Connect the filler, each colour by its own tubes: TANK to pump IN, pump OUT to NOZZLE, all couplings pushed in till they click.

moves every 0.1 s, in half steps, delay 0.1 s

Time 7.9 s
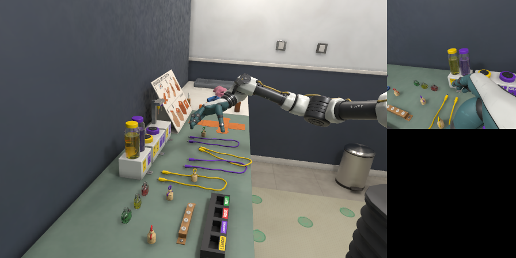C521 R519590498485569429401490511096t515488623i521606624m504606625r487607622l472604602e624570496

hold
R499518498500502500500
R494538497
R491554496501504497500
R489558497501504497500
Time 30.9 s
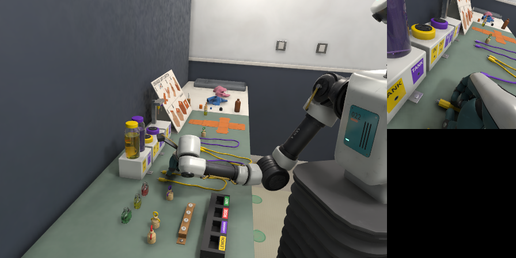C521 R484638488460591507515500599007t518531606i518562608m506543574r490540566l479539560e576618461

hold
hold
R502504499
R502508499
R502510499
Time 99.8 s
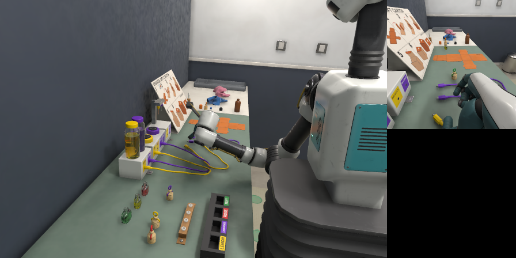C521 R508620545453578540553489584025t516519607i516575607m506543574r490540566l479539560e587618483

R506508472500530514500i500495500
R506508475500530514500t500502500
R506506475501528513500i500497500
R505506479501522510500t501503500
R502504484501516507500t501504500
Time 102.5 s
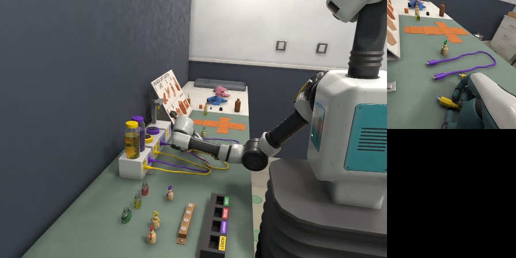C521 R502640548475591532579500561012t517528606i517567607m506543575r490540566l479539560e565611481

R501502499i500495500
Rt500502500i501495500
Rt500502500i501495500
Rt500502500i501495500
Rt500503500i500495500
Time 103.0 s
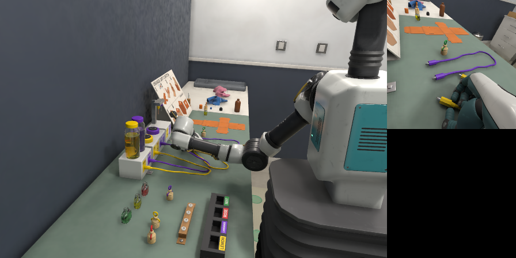C521 R502640548474591532579500562005t518532606i518560608m506543575r490540566l479539560e565611481

Rt500503500i500495500
Rt500499499i500499499
Rt500502498i500498498m500500498r500500499l500500498
Rt500504497i501496497m500500497r500500497l501500497
Rt500505497i501495497m500500497
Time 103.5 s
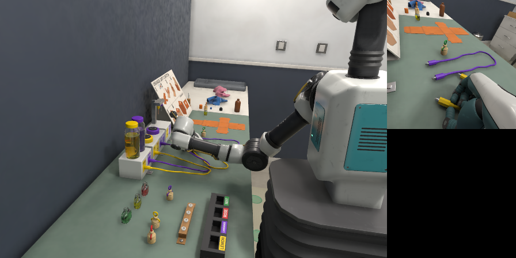C521 R502640548475591532579500562001t518534606i519556607m506543574r490540566l479539560e565611481

Rt500504499i500496499m500500497r500500497l501501497
Rt500502500i500498500m500500497r500500497
Rm500500497l500500498
Ri500497499m500500497r500501498l500500498
Rt500503499m500500497r500501498
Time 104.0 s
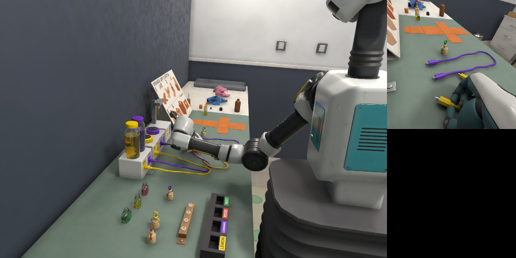C521 R502640548475591532579500562000t518535606i519555607m506543569r490540561l479540555e565611481

hold
hold
R501500499
hold
R503500500
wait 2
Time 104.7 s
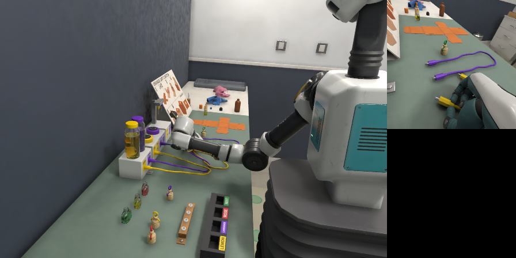C521 R502640548475591532579500562000t518535606i519555607m506543566r490541559l479540554e565611482

hold
R501480496t500506498i501494498m500501500r500501500l500501500
R500458494501498501500t501510496i502491496r500501499l500501499
R495448489506490506500t501511494i502490494m500501498r500501498l500501498
R489448480510480510500t501511494i502489494
R485456473511474511500t501511494m500500498r499501498
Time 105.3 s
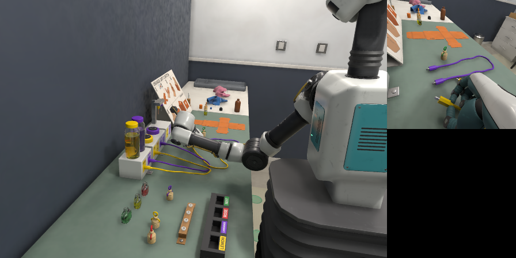C521 R502633547472590533577500564000t518536606i521554608m506544566r490542558l478541553e566611482

R483462471513472513500m500500498l500501499
R483468469511470514500
R482474467510470516500r500501499
R479482462507470516500
R477488459504468516500
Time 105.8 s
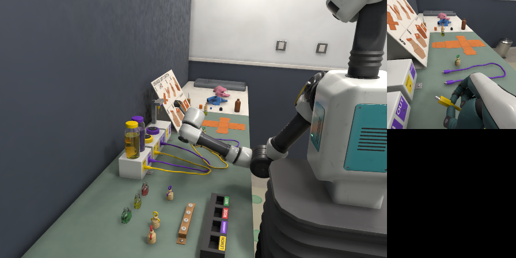C521 R496622540453582532557501582000t517536606i519553608m506545563r490543556l478542551e573616477

R477492459504468516500
R477496459503468514500
R478496457501470516500
R478496460501472516500
R482496467501476513500
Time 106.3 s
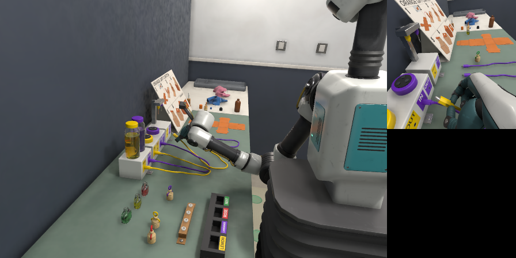C521 R489620528435574517531505595000t517536606i519553608m506545563r490543556l478542551e581620472

R486498474500482508500
hold
R499502496
R500502497
hold
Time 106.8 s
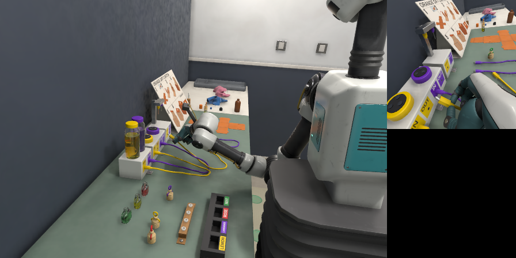C521 R486619523428569509518506598000t517536606i519553608m506545563r490543556l478542551e584621470

hold
R499506499497498491500
R497512500495498483500
R496516501492500474500
R494518500491500470500
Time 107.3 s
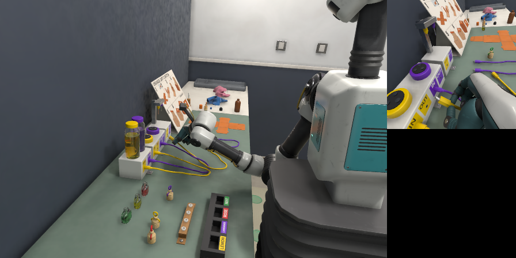C521 R486621523434575506518508598000t517536606i519553608m506545563r490543556l478542551e581621470

R493520498491500467500
R493520498489500466500
R494520500489500466500
R496520499491500467500
R496522499491500467500
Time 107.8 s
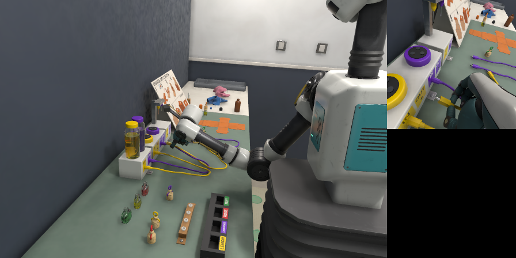C521 R485627523460592498521511597000t517536606i519553608m506545563r490543556l478542551e568615472

R494520500492500469500
R492516500493500476500
R486512500495500483500
R479508501
R477506502
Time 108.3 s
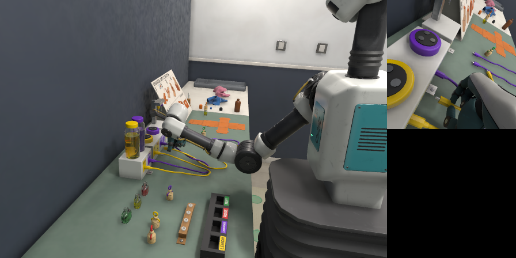C521 R483631523482598491523513596000t517536606i519553608m506545563r490543556l478542551e557608473

R486504500
hold
R501500499
hold
hold
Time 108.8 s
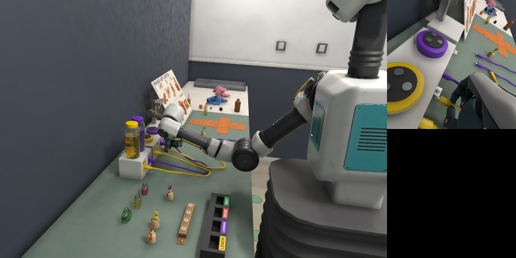C521 R480632523482598492523513596000t517536606i519553608m506545563r490543556l478542551e554606472

hold
R497502500
R493502501
R492500500
R492500500
R493500498
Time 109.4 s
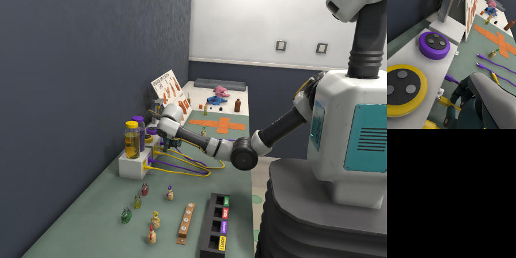C521 R478632524481598492523513596000t517536606i519553608m506545563r490543556l478542551e553606473

R494498497
R494498497503502511500t502512494i503489493
R493500498505502520500t502515492i503486491
R494500497504502516500t503517490i504484489
Rt504519489i504483488
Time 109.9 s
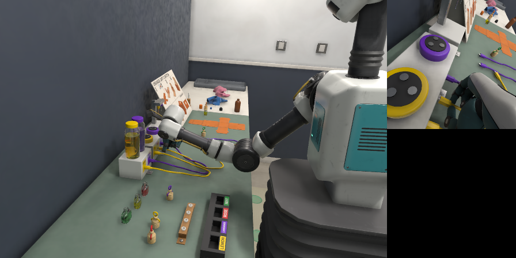C521 R477632524474596494524513596000t516537606i519554608m506545563r490543556l478542551e554607472

Rt504521487i504481486
Rt504523485i505479484
Rt505521486i505480485
Rt504518488i504482487
R496498499t504517490i504483489
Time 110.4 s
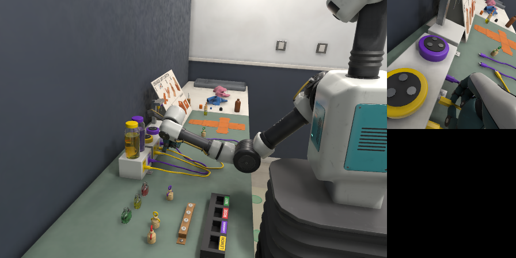C521 R477632524473596494524513596000t516538606i519554608m506545563r490543556l478542551e555607472

R492498500t503515491i503484490
R487496498t503514492i503485491
R484496498
R482496498i503486491
R480494497t504513493
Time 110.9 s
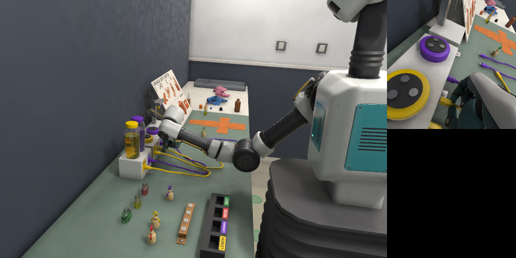C521 R476632524473596494524513596000t515538606i519554608m506545563r490543556l478542551e554607472

R477494497
R476496495
R479498495
R480496497
hold
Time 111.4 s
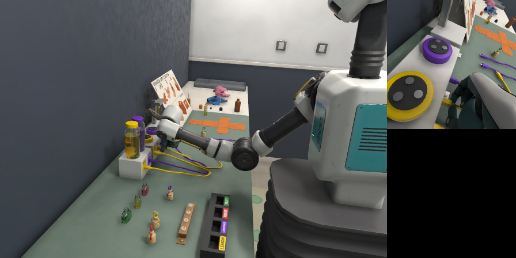C521 R475632524473596494525512596000t515538606i519555608m506545563r490543556l478542551e553606472

hold
R487498496
R494498497
R499500499
R503500497
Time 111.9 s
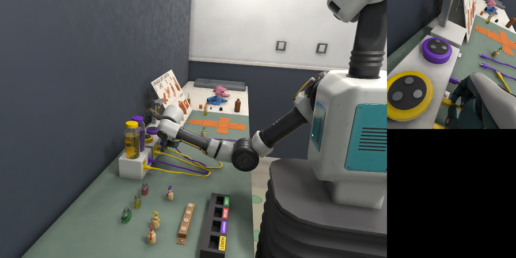C521 R475632524472596494524513596000t515538606i519554609m506545563r490543556l478542551e553606472

R504500496t504512493
R506500497
hold
Ri503487492
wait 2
Rt502511494i502488493m500500501
Rt502504497i501496496m500499505r500498504l501498502
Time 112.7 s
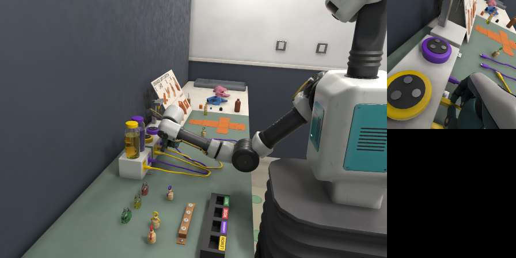C521 R475632524472596494524513596000t516538606i519554608m506545563r490543556l478542551e554607472

Rt501496501i499506499m500499506r500497508l501497506
Rt500494500i498509499m500498508r500499506l501498507
Rt500493501i498509500m500500503r500500503l500499505
Rt500496500i499505500m500500502r500500502l500500502
Ri500501500m500500502r500500502l500500502
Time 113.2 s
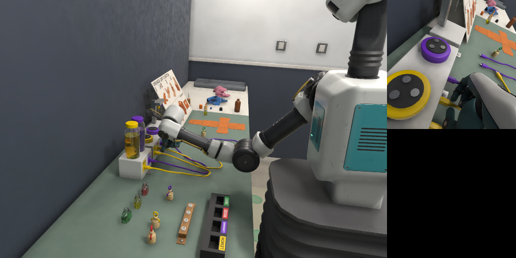C521 R476632524472596494524513596006t517532606i518563608m506543571r490541563l479539558e554607472

Ri500499500m500500504r500500502
R504492499m500501503r500500502
R508476500
R514466500501500504500
R517464497504500513500
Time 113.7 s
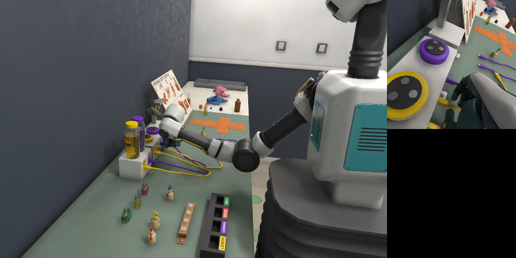C521 R477630524472596494524513596008t517530606i518564608m506543574r490541566l478539560e555607472

R520470495508500523500t500499500i500501500
R521474493511498528500
R521478493511498531500t500498500i500502500
R520478492511500531500
R520478492511500531500t500498500i500502500
